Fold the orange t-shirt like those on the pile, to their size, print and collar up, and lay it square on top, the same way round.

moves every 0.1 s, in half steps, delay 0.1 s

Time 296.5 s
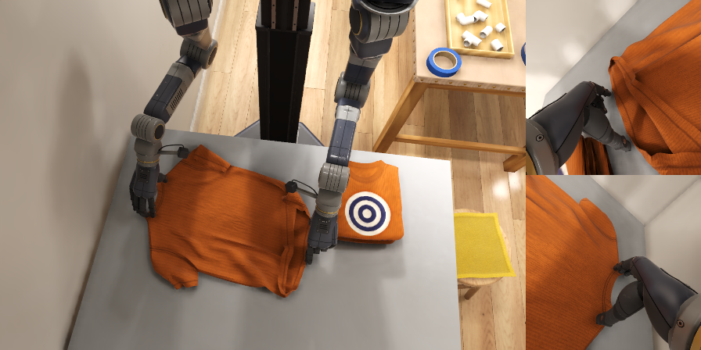C568 R417774345500600497474497403096t516491623i521604625m504606625r487607622l472603603e449729445 L532775311500600499518501598072t515512623i515394624m506456575r490460567l479461560e560733411

Rt501502501
Rt501501501
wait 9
Rt502501500
hold
Rm500499501
hold
Rm500498501
hold
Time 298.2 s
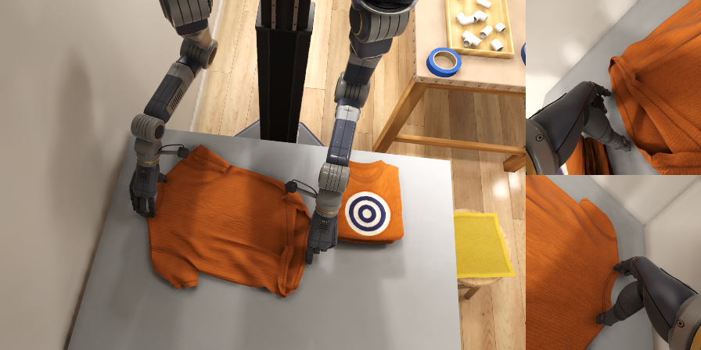C568 R417774345499600497474497403096t516491623i521604625m504606625r487607622l472603603e449729445 L532775311500600499518501598072t515512623i515394624m506456575r490460567l479461560e560733411

hold
hold
hold
hold
hold
Rt501501500
Rm499499500
hold
Rt501502501
Rt501501501
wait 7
Rm499499501
hold
hold
hold
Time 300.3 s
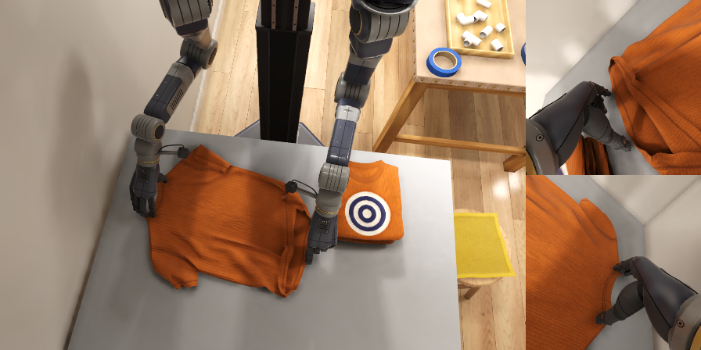C568 R417774345500600497474497403096t515491623i521604625m504606625r487607622l472603603e449729444 L532775311500600499518501598072t515512623i515394624m506456575r490460567l479461560e560733411

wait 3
Rt502501500m500499500
hold
hold
L500498502
L498494502
L498490502500498500500
L498486502
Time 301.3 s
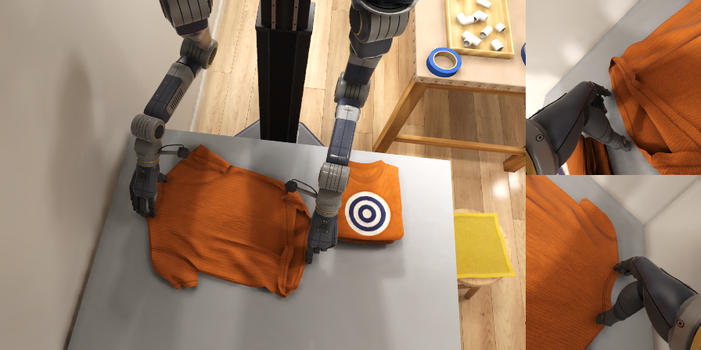C568 R417774345500600497474497403096t516491623i521604625m504606625r487607622l472603603e449729444 L531774311500600499518501598072t515512623i515394624m506456575r490460567l479461560e560733411

L496480502500496500500
L494478504500494500500
Rm499498501 L492478506500494500500
L488478507500494500500
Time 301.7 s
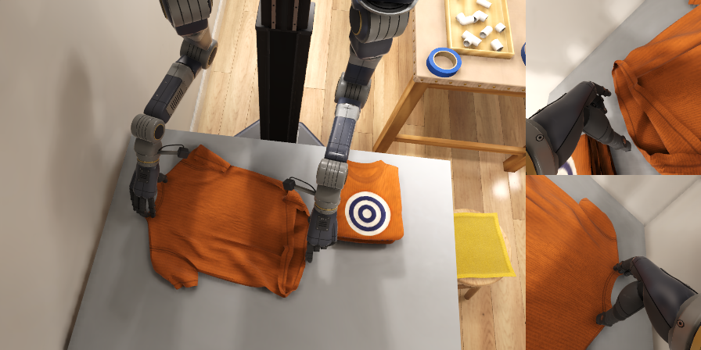C568 R417774345500600497474497403096t516491623i521604625m504606625r487607622l472603603e449729444 L530769312500600499514501599072t515512623i515394624m506456575r490460567l479461560e560733411

L481478511500494500500
L475480517500492500500
L471482521500492500500
L469486523500492500500
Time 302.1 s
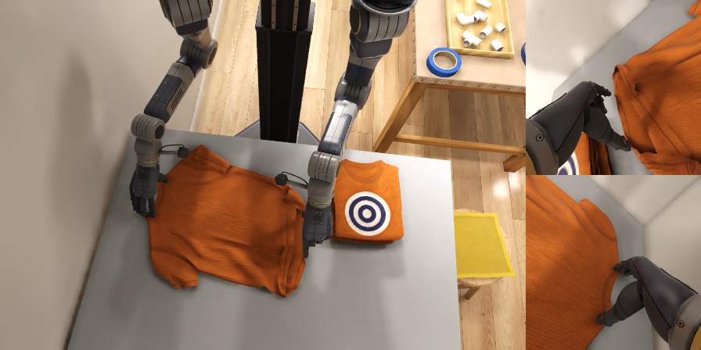C568 R417774345500600497474497403096t516491623i521604625m504606625r487607622l472603603e449729445 L525765315500600499508501600072t515512623i515394624m506456575r490460567l479461560e561733411

L467488525500492500500
L465492524500492500500
L467496525500492500500
L467500523500492500500
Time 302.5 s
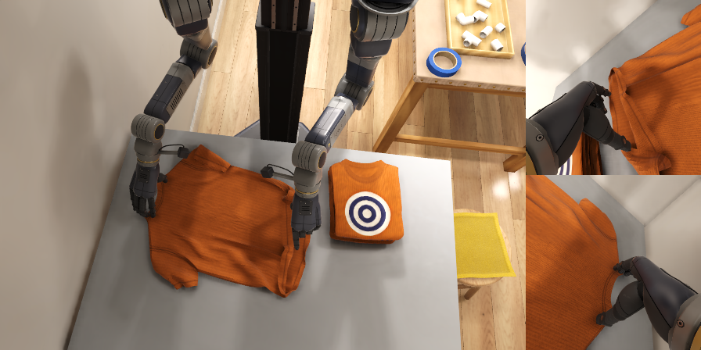C568 R417774345500600497474497403096t516491623i521604625m504606625r487607622l472603603e449729445 L518763321500600498502502600072t515512623i515394624m506456575r490460567l479461560e561733410

Rm499499501 L465506522500492500500
L463508524500492500500
L465512522500492500500
L471514519500492500500
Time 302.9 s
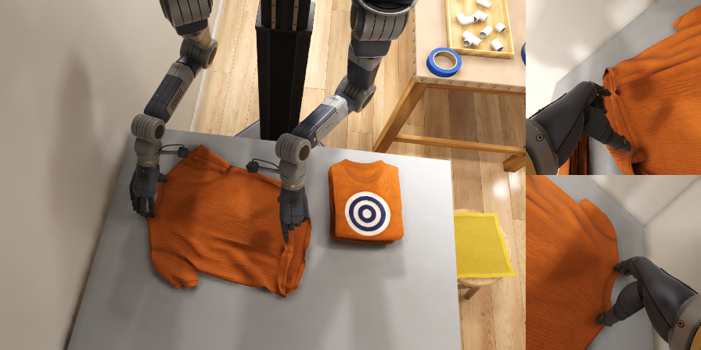C568 R417774345499600497474497403096t516491623i521604625m504606626r487607622l472603603e449729445 L510765326500600498495502600072t515512623i515394624m506456575r490460567l479461560e562733409

Rm499499500 L479514515500494500500
L488516509502494500500
Rt501501501 L494520506502494500500
L498520504500496500500
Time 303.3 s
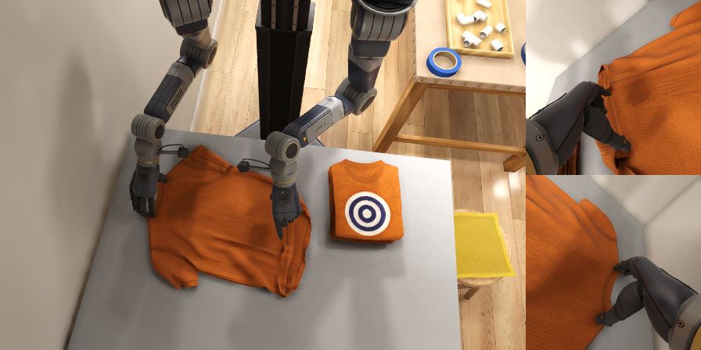C568 R417774345500600497474497403096t516491623i521604625m504606625r487607622l472603603e449729445 L507769328500600499490501600072t515512623i515394624m506456575r490460567l479461560e562733407

L500518504500496500500
Rt501501500m500499500 L500516502500496500500
L498512502
L498506502
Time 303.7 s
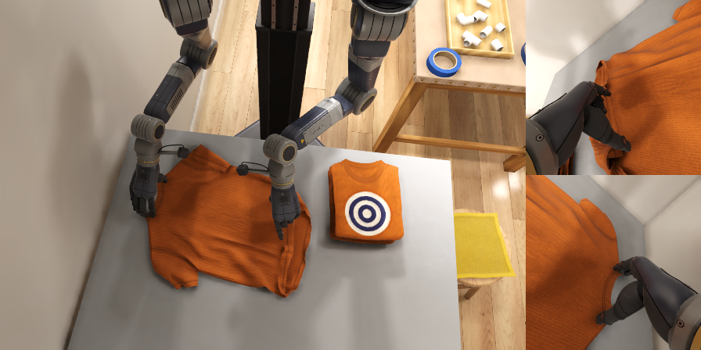C568 R417774345500600498474498403096t516491623i521604625m504606625r487607622l472603603e449729444 L507772328500600499488501599072t515512623i515394624m506456575r490460567l479461560e562733407

L500502500
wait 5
L500500500
hold
hold
hold
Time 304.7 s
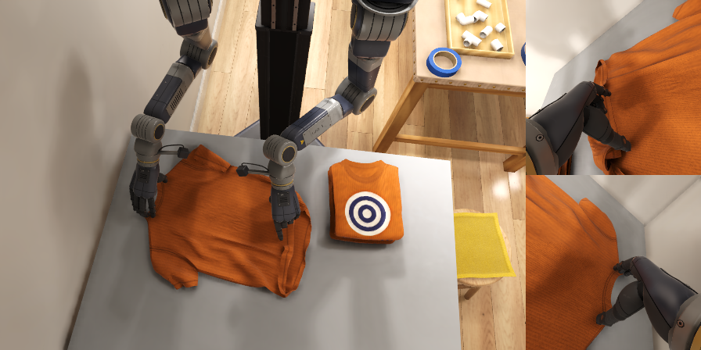C568 R417774345500600497474497403096t515491623i521604625m504606625r487607622l472603603e449729444 L507773328500600499488501599072t515512623i515394624m506456575r490460567l479461560e562733407

Rm499499501 L500500502
hold
hold
hold
Rm500499501
hold
hold
hold
hold
hold
Rm499499500
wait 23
Rm500499500
hold
hold
hold
L500502502
L500506502
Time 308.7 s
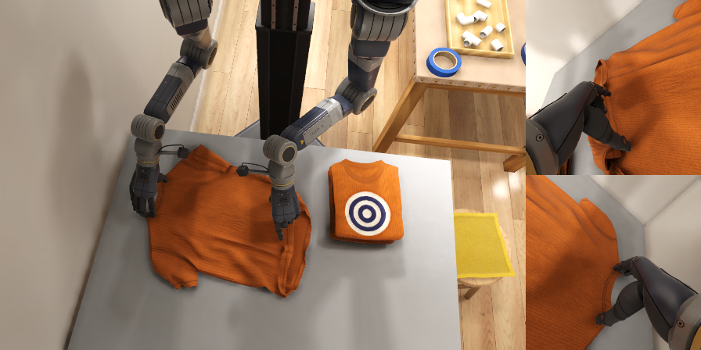C568 R417774345500600497474498403096t516491623i521604625m504606625r487607622l472603603e449729444 L507773328500600499488501599072t515512623i515394624m506456575r490460567l479461560e562733408

L500508502
L502508502
L502506502
Rm499499501 L500504502
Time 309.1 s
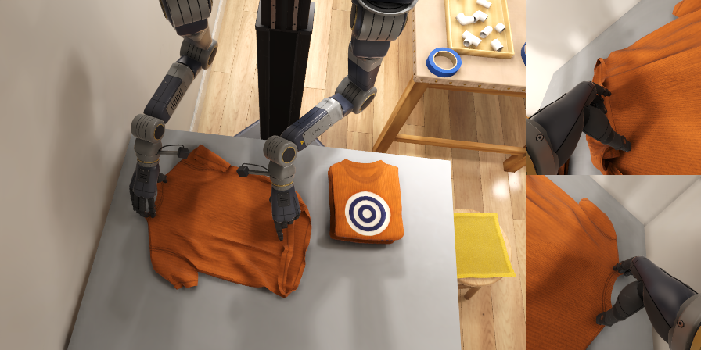C568 R417774345500600497474497403096t516491623i521604625m504606625r487607622l472603603e449729444 L507774328500600499488501599072t515512623i515394624m506456575r490460567l479461560e562733408

hold
hold
hold
Lt499500500
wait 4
L502502502
L504502502t500500499
L506502500
L508502500
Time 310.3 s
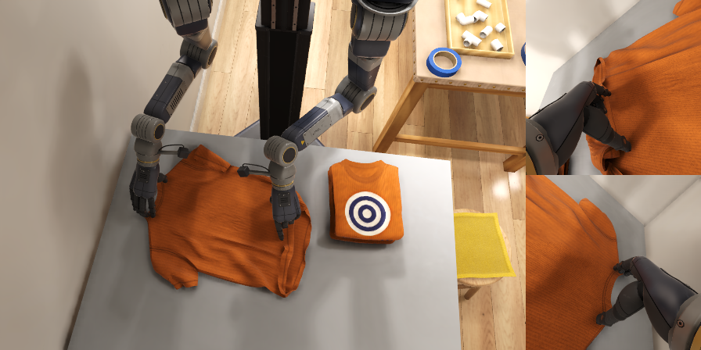C568 R417774345500600497474497403096t515491623i521604625m504606625r487607622l472603603e449729445 L508775329500600499488501599073t516513622i515394624m506456575r490460567l479461560e562733409

L510502500500502500500t499498500
L512502501500504500500t499497501
L512502501t499495501
L512502501498504500500
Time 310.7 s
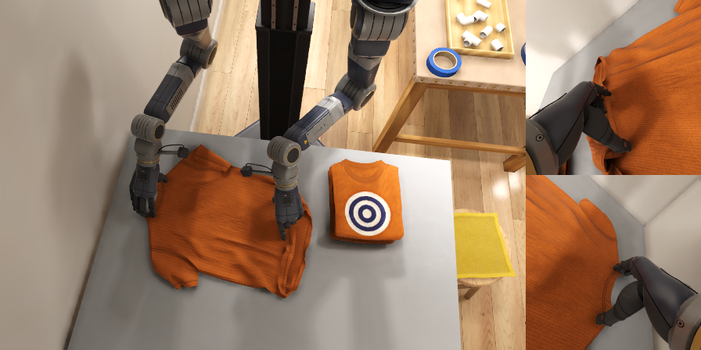C568 R417774345500600497474497403096t516491623i521604625m504606625r487607622l472603603e449729445 L510775328500600499490501599072t516512622i515394624m506456575r490460567l479461560e562733412

L514502501
L516502501500504498500i500501500
L518502501500504498500t497498501
L518502501500504500500t496498501
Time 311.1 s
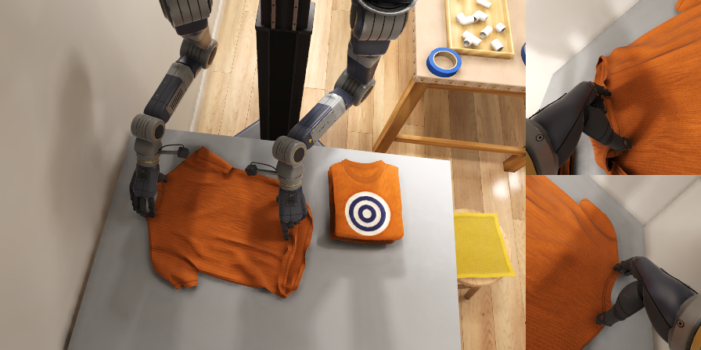C568 R417774345500600497474497403096t516491623i521604625m504607625r487607622l472603603e449729445 L513775328500600499492501600069t517509623i515395624m506456575r490460567l479461560e562733416

L518502501498506500500
L520502501t496499500
L520502501500504498500i500499500
L520504499500506498500t495499500
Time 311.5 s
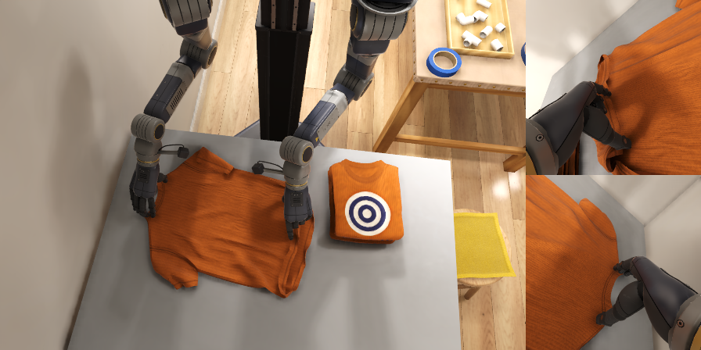C568 R417774345500600497474497403096t516491623i521604625m504607625r487607622l472603603e449729445 L517774329500600499495501600068t517509623i515395624m506456575r490460567l479461560e561732420

L520504499498506500500
L520502501498506500500t496498500i500501500
L522502501500506500500
Rm500498500 L522504501500506500500t496498500
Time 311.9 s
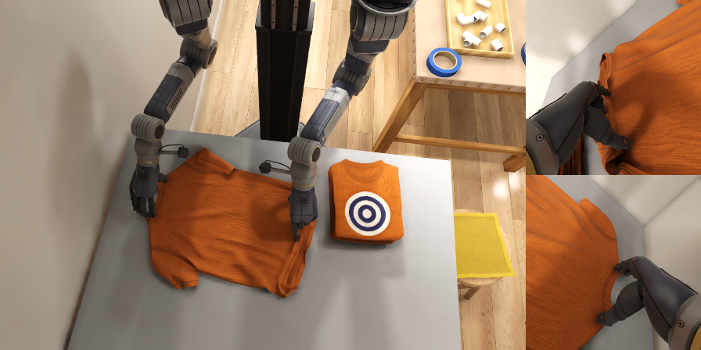C568 R417774345500600497474497403096t516491623i521604625m504607625r487607622l472603603e449729445 L521774329500600499500501600069t515509623i515395624m506456575r490460567l479461560e560731423

L520502499
L520502499498504498500t496499500
L520502501498506498500
L520502501500506500500t497499500
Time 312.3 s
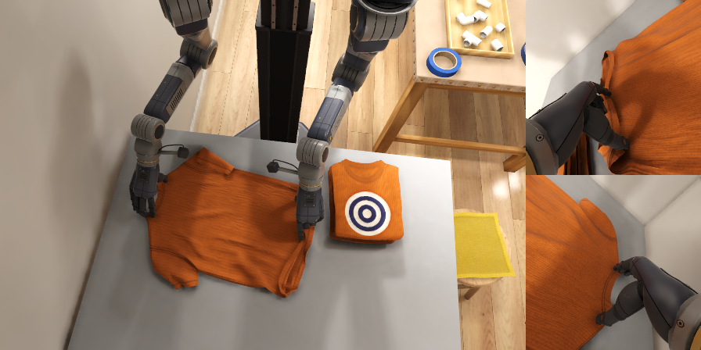C568 R417775345500600497474497403096t516491623i521604625m504606625r487607622l472603603e449729444 L525774328500600499503501600068t515508623i516395623m506456575r490460567l479461560e560731426

Rt500501500 L518502501500506500500
L518502501
L518502501498504500500
Rm499498501 L518504501498506500500
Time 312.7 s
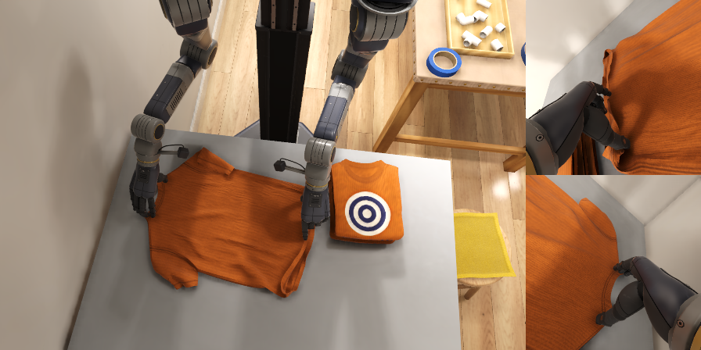C568 R417775345500600497474497403096t516491623i521604625m504607625r487607622l472603603e449729444 L528774328500600499506501600068t515508623i516395623m506456575r490460567l479461560e559730428

Rt499502501 L518502499t498500500i499500500
R498510504 L516502499500504498500
L514502501
R498512504t499501500 L514502501500504500500t498499500
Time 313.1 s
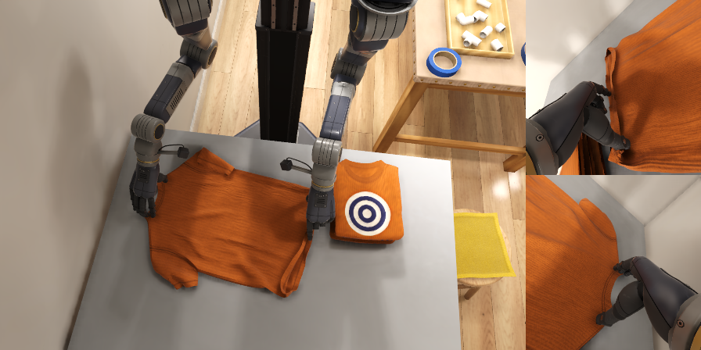C568 R417774345500600497474497403096t516491623i521604625m504606625r487607622l472603603e449729444 L532774328500600499509501600069t515509623i515394623m506456575r490460567l479461560e558730429

L512502501
L510502500498502500500
L508502500498502500500
L506502500
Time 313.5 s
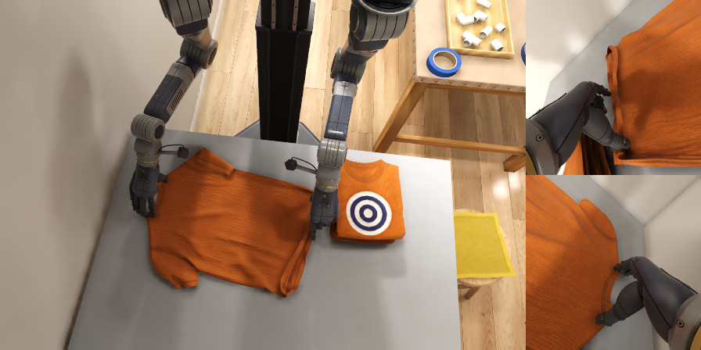C568 R417774345500600497474497404096t516490623i521604625m504606625r487607622l472603603e449729444 L534774328500600499511501599068t516508623i515394623m506456575r490460567l479461560e558730430

L506502500500502500500
Rt498502500
hold
L502502500
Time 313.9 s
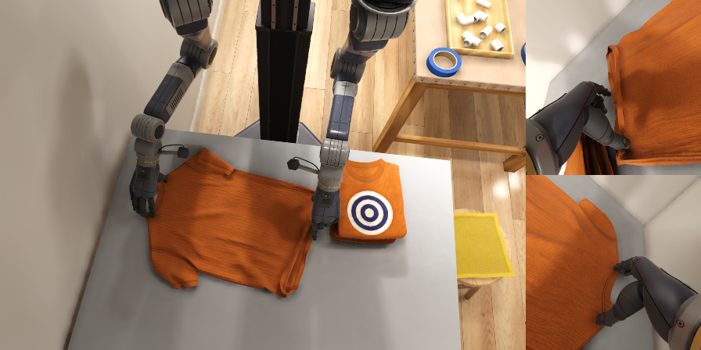C568 R417774345500600497474497404096t516490622i521604625m504606625r487607622l472603603e449729444 L535775328499600499512501599068t516508623i515394623m506456575r490460567l479461560e558730430

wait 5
Rt498503501
hold
Lt496499499
Rt498502500
Lt496499500l501500500
hold
Lt497498501
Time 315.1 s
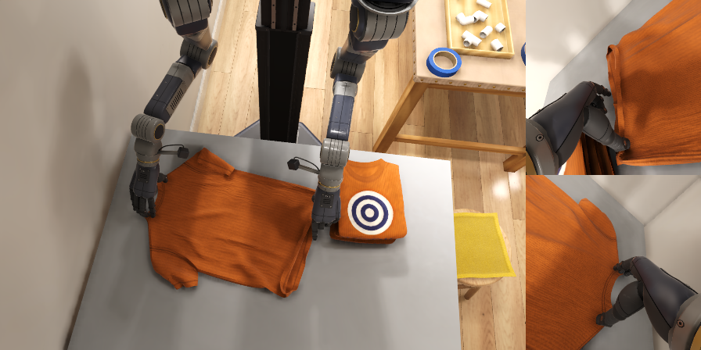C568 R417774345500600497474497404096t516490622i521604625m504606625r487607622l472603603e449729445 L535775328500600499512501599068t515508623i515394623m506456575r490460567l479461560e558730430

Lt497499500
hold
hold
Rt497502500
Ll499500500
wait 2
Ll501500500
Ll501500500
Lt497500500
L500502500498502498500
hold
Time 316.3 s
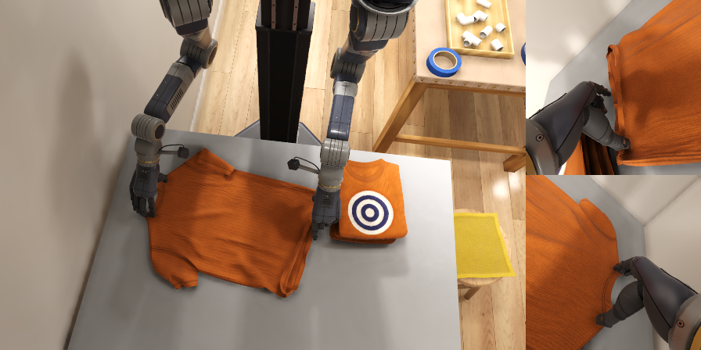C568 R417775345500600497474497404096t516490622i521604625m504606625r487607622l472603603e449729445 L535775328500600499512501599068t515508623i515394623m506456575r490460566l479461560e558730430

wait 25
Rt496502501
hold
hold
hold
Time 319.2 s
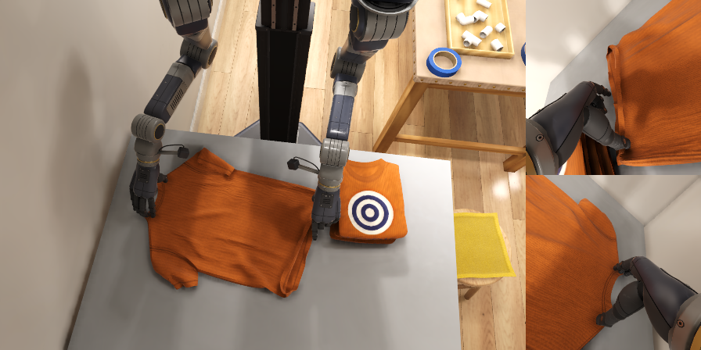C568 R417774345500600497474497404096t515490623i521604625m504606625r487607622l472603603e449729444 L535775328500600499512501599068t516508623i515394623m506456575r490460567l479461560e558730430

Rt497502500
hold
hold
Rm500499501
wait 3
R498510504t497505502i500498500m500497500r500498500l500498501 L500500500
R498506504t499518503i500490501m500490500r500490500l500492504 L500496500
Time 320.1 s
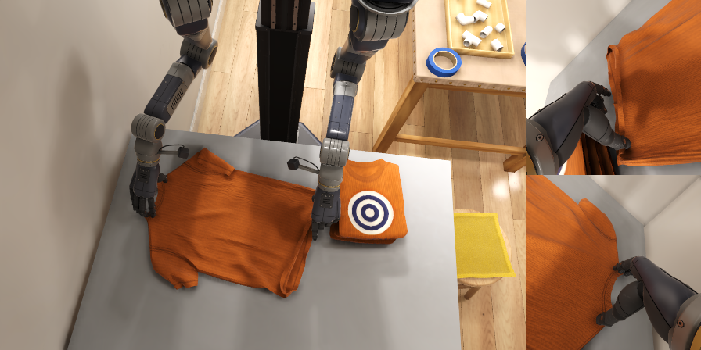C568 R417774345500600497474497404096t515491623i521603625m504606626r487607622l472603603e449729445 L535774328500600499512501599068t516508623i515394623m506456575r490460567l479461560e558730430

R498498504t499518502i500489501m500488500r500488500l500490505 L498490500498504500500
R498488504t499515501i500491500m500488500r500488500l500489504 L498484500
R500478502500498500500t500509499i500492499m500489500r500488500l500488502 L496478502500506500500t500501500
R502468500500496500500t500508499i500491499m500488500r500488500l500488501 L496472502500506500500t502504500
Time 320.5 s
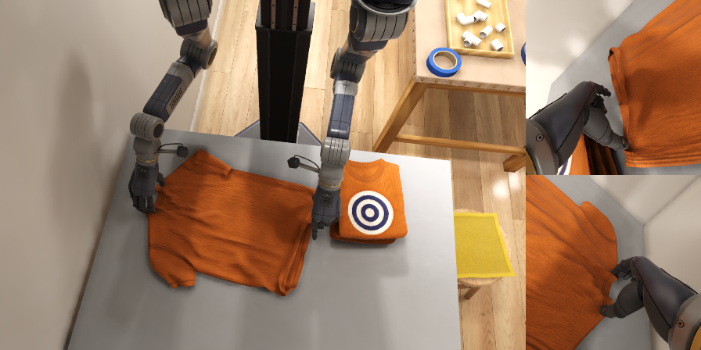C568 R417772346500600498474498403068t515508625i521590626m504591625r487591622l473587609e449729444 L535771328500600499515501599068t513508623i515394623m506456575r490460566l479461560e558730430

R504462494t500504500i500490500m500488500r500488500l500495500 L496466498500506500500t502504500
R505460488500498500500t500504500i500494500m500490500r500495500l500497500 L494460496500508502500
R507456474500496500500t500503500i500495500m500495500r500495500 L492454492500508500500
R510454464t500503500i500496500m500497500 L491452488500508500500
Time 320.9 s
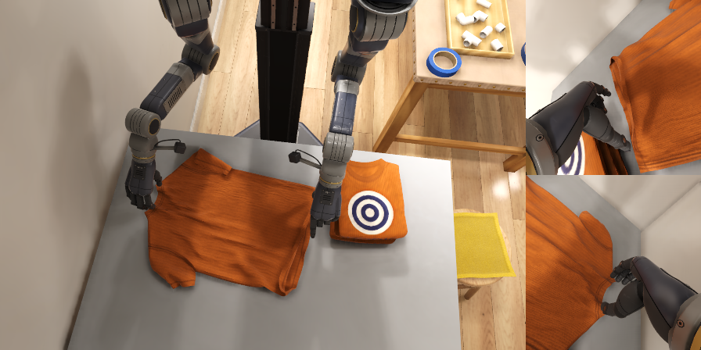C568 R418763342500600498477498403051t515513624i521581625m504578626r487581622l473580609e452731438 L533762327500600499520501598072t515512623i515394623m506456575r490460566l479461560e559731426

R510460456502498500500t501500500i500499500r500497500 L487456481500510500500
R510470452502496500500t501516498i500491499m500494499 L487466479500510500500
R510480452500496500500t500502500i500499500m500499500 L487476479500510500500
R510486456500496502500m500501500 L487484477500510500500
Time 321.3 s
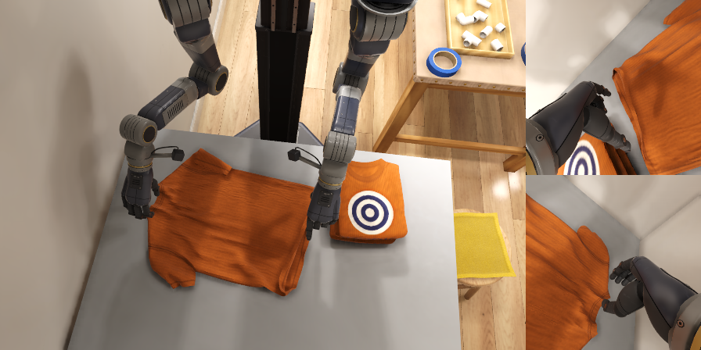C568 R420756332500600499479499402037t516523624i521574625m504575625r488578622l473580609e458733420 L530755322500600499528501596072t515512623i515394623m506456575r490460567l479461560e560733416

R510490456500496502500 L487486473500510500500
R508490454500496500500i500501500 L485488469500510500500
R508492450 L486490465500510500500
R508492448500496500500 L484490461500508500500
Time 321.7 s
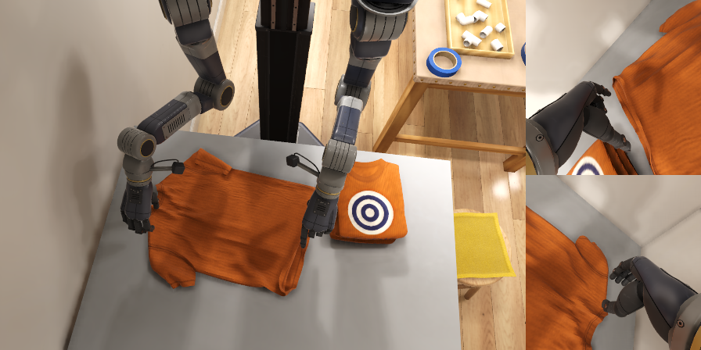C568 R422754321500600499482499402045t515517624i521577625m504577625r488578622l473580609e463732407 L527752315500600499535501594072t515512623i515394623m506456575r490460567l479461560e560733406

R508492448 L484490457500508500500
R508494448500498500500 L484492455500508500500
R508494448500496500500e514480445 L484494455500508500500
R508494450 L484496457500508502500
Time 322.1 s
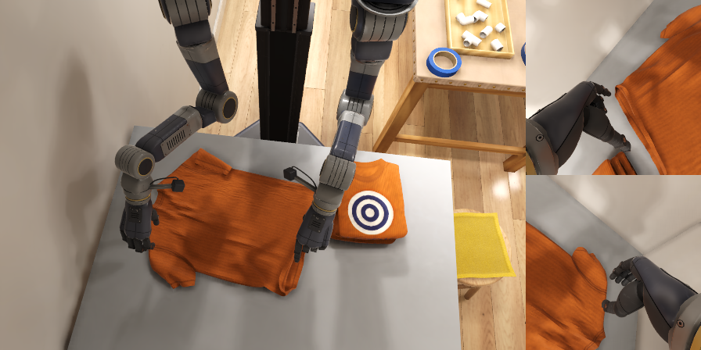C568 R423753309500600500485500401045t515517624i521577625m504577625r488578622l473580609e466728394 L523751305501600500541500591072t515512623i515394623m506456575r490460566l479461560e561732393

R508496456500498500500 L486496461500508502500
R506498464500498502500 L489496467498506500500
R505498472 L491498474498504500500
R505498480500498500500 L493498480500504500500
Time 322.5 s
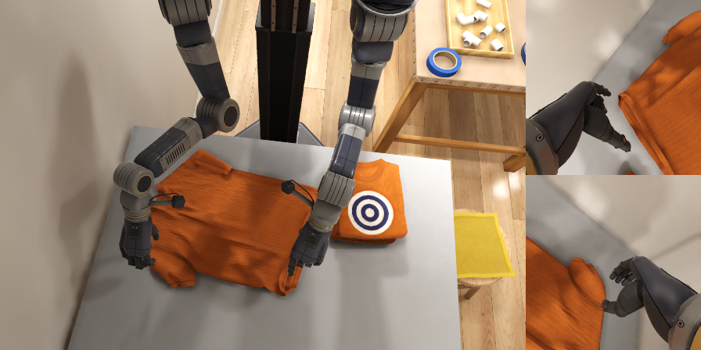C568 R424753300500600501486500401045t515517624i521577625m504577625r488578622l473580609e466725387 L520750297500600499545500589072t515512623i515394623m506456575r490460567l479461560e561730385

R503498486 L495498488
R500500492 L496498494
L498500498
hold
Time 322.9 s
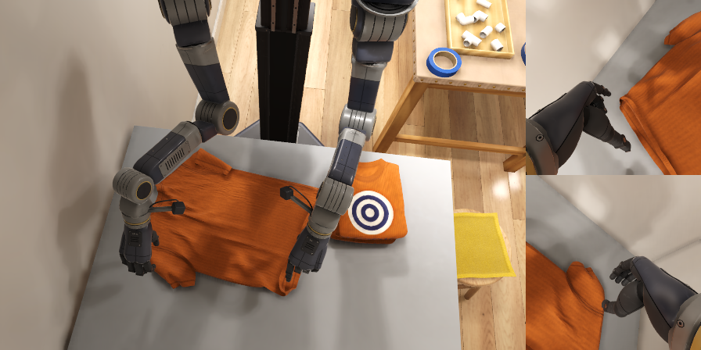C568 R425753297500600501487501401045t515517624i521577625m504577625r488578622l473580609e466724385 L519750295500600500546500589072t515512623i515394623m506456575r490460567l479461560e560729383

L502498502
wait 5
Li501500500
Lm500500505r500500501
Li503500501m499496523r500501515l501502506
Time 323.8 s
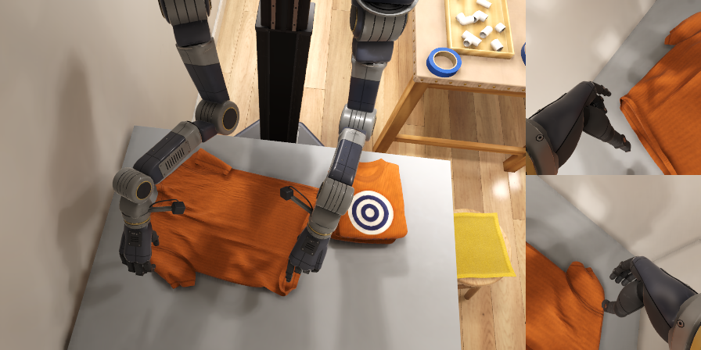C568 R425753298500600501487501401045t515517624i521577625m504577625r488578622l473580609e466724385 L519750295500600500546500589072t515512623i515395623m506456576r490460567l479461560e560729383

Li505500501m498473543r498487541l500498528
Li505500501m497449543r495452552l496473546
Lm498444525r497435537l493444538
Lm501467506r500455514l493442515
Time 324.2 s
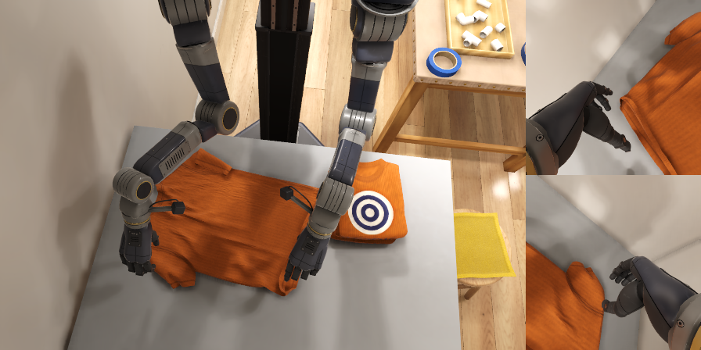C568 R425753298500600501487501401045t515517624i521577625m504577625r488578622l473580609e466724385 L519750295500600500546500589094t515512623i521395624m503410626r486419623l476436607e560729383

Lm501483499r502479499l497464497
Lr501490498l500486495
Lt500496501i500505501m500506500r500501499l500509503
R502500500500498500500 L498500500500502500500t500489501i500512501m500512500r500511500l500510504
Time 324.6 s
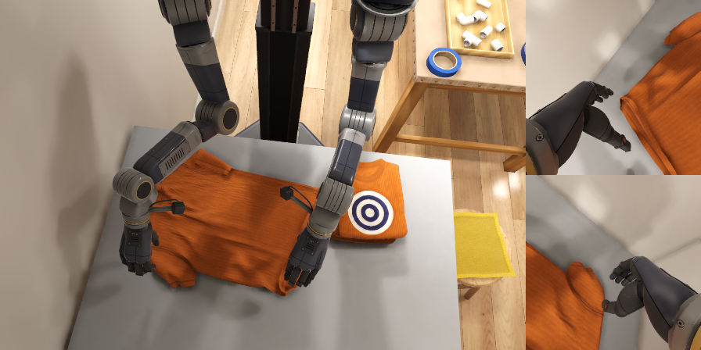C568 R425753298500600501487501401045t515517624i521577625m504577625r488578622l473580609e466724385 L519750295500600500546500589096t515511623i521397625m504396625r488396622l473402606e560729383

R502500498500494500500 L496500498500504500500t500486501m500512500r500511500l500508503
R502502496498490500500 L494502494498506500500t500487500i500507499m500512500r500511500l500508501
R504504492498488500500 L490502492498508500500t500488500i500507499m500512500r500511500
R506506490500484500500 L488504489500510500500t500488500i500510499m500512500r500511500l500505500
